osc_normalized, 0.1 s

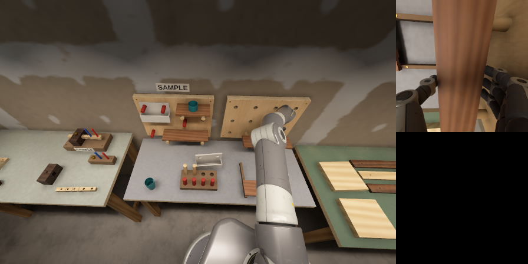R 805 67 177, 7 3 -100, 90 44 7, 94, tips 0 -63 176, 30 55 178, 0 55 178, -30 54 178. Base. Head 28 50. Camera 8 193 1045, 57 30 -77, 47 -88 0

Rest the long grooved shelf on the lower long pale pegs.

[0.000, 0.000, 0.000, 0.000, 0.000, 0.000, -0.25, 0.000, -0.042, 0.000, 0.000, 0.025, 0.000, 0.000, 0.025, 0.000, 0.000, 0.022, 0.000, 0.000, 0.000, 0.000, 0.000, 0.000]
